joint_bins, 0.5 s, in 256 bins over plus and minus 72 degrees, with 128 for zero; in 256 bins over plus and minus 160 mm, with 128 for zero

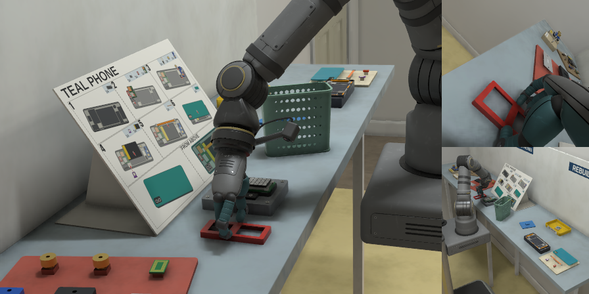R joints -60 22 -21 113 65 38 -98, 327 355 5, 0 0 -100, 1 100 0, 23, tips 13 14 91, 14 63 92, 5 37 56. Torso joints 513. Base. Camera 14 1137 440, 36 -87 -34, -93 -36 -7

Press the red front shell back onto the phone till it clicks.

127 110 115 134 111 140 135 26 129 130 127 129 125 127 128 128 127 128 128 128 128
